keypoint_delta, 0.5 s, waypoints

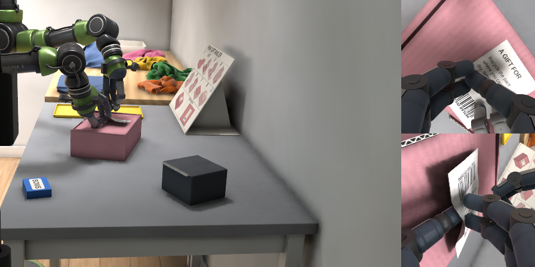R -254 400 1502, 32 54 78, 6 -83 56, 0, tips 0 -11 144, 12 4 145, -12 1 145. L -234 382 1561, 3 100 1, 61 -1 -79, 0, tips 0 6 145, 12 -3 146, -12 -3 146. Base. Camera 1284, 2 28 96, 100 -7 0

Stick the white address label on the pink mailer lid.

R500500500500502498500502499t500505498i500496498m500494498 L501514487497500505496499504t500498499i500500500m500501499
